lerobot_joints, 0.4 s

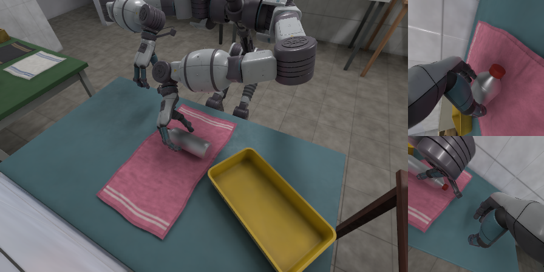R joints 122 64 -76 139 61 -88 73, 602 -197 129, -1 0 -100, 100 0 -1, 50, tips 22 23 153, 30 94 155, 6 93 154. L joints 133 23 -106 105 48 -105 67, 771 80 56, 1 65 -76, -100 -1 -2, 86, tips 22 -4 153, 30 -111 155, 6 -111 155. Torso joints 287. Base. Camera 1173 422 676, -55 -34 -76, -49 87 -3
{"right_j1.pos": 121.7, "right_j2.pos": 64.4, "right_j3.pos": -75.9, "right_j4.pos": 138.6, "right_j5.pos": 61.4, "right_j6.pos": -87.7, "right_j7.pos": 72.5, "right_grip.pos": 42, "right_thumb_x.pos": 21.6, "right_thumb_y.pos": 22.8, "right_thumb_z.pos": 153.3, "right_index_x.pos": 29.7, "right_index_y.pos": 93.6, "right_index_z.pos": 154.7, "right_middle_x.pos": 6.0, "right_middle_y.pos": 93.2, "right_middle_z.pos": 154.5, "left_j1.pos": 133.3, "left_j2.pos": 23.4, "left_j3.pos": -105.7, "left_j4.pos": 105.3, "left_j5.pos": 48.3, "left_j6.pos": -104.8, "left_j7.pos": 67.0, "left_grip.pos": 73, "left_thumb_x.pos": 21.7, "left_thumb_y.pos": -4.3, "left_thumb_z.pos": 152.9, "left_index_x.pos": 29.6, "left_index_y.pos": -111.4, "left_index_z.pos": 154.6, "left_middle_x.pos": 5.9, "left_middle_y.pos": -110.8, "left_middle_z.pos": 154.7, "t1.pos": 287.0, "forward.pos": 0.0, "left.pos": 0.0, "turn_left.pos": 0.0}

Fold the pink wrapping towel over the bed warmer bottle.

{"right_j1.pos": 120.7, "right_j2.pos": 61.0, "right_j3.pos": -76.6, "right_j4.pos": 138.8, "right_j5.pos": 59.4, "right_j6.pos": -89.3, "right_j7.pos": 75.5, "right_grip.pos": 42, "right_thumb_x.pos": 21.6, "right_thumb_y.pos": 22.1, "right_thumb_z.pos": 153.5, "right_index_x.pos": 29.7, "right_index_y.pos": 93.5, "right_index_z.pos": 153.9, "right_middle_x.pos": 5.9, "right_middle_y.pos": 93.1, "right_middle_z.pos": 154.5, "left_j1.pos": 134.4, "left_j2.pos": 26.8, "left_j3.pos": -100.9, "left_j4.pos": 107.7, "left_j5.pos": 51.1, "left_j6.pos": -102.8, "left_j7.pos": 67.0, "left_grip.pos": 56, "left_thumb_x.pos": 21.3, "left_thumb_y.pos": -16.3, "left_thumb_z.pos": 152.9, "left_index_x.pos": 29.6, "left_index_y.pos": -100.8, "left_index_z.pos": 154.6, "left_middle_x.pos": 6.0, "left_middle_y.pos": -100.7, "left_middle_z.pos": 154.7, "t1.pos": 287.3, "forward.pos": -0.1, "left.pos": -0.1, "turn_left.pos": 0.0}
